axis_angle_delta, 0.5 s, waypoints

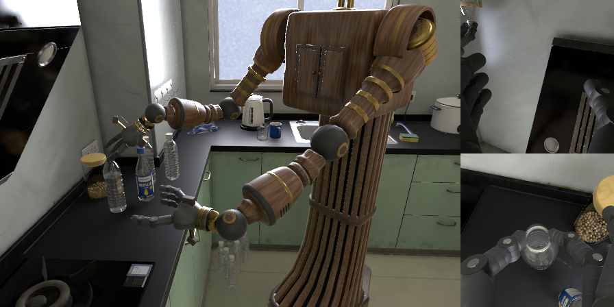R 682 -518 239, 70 -32 -64, -42 -91 0, 19, tips 0 -19 144, 23 77 145, 0 18 146, -23 82 144. L 737 -92 244, 46 -89 0, 89 46 1, 111, tips 0 65 145, 23 -64 146, 0 -64 147, -23 -63 147. Camera 1058 611 714, -60 -70 -39, -76 65 -1

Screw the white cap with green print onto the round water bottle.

right position: -0.1 0.0 -0.3; rotation: -0.41 -0.91 0.02 0.1; gripper: 0.4; thumb: 0.0 2.4 -1.1; index: 0.0 0.0 0.0; middle: 0.0 -3.4 -1.9; ring: 0.0 0.0 0.0
left position: -0.1 0.1 0.1; rotation: -0.64 -0.77 -0.11 0.1; gripper: 11.2; thumb: 0.0 0.1 0.0; index: 0.0 -0.1 0.0; middle: 0.0 0.0 0.0; ring: 0.0 0.0 0.0
